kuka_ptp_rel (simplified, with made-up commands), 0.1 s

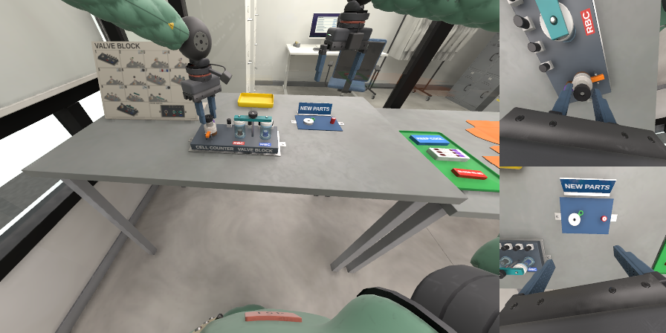R joints 132 62 -113 108 -68 98 -136, 682 -392 1064, 0 0 -100, 0 -100 0, 110. L joints 139 22 -132 111 -50 62 106, 677 33 959, 0 0 -100, -70 71 0, 37. Torso joints 464. Camera 143 -16 1227, 71 -12 -69, -17 -99 0

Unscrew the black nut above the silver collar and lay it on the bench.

L: PTP_REL {A1 -1.70, A2 1.22, A3 2.20, A4 0.00, A5 -1.87, A6 1.71, A7 -9.81}
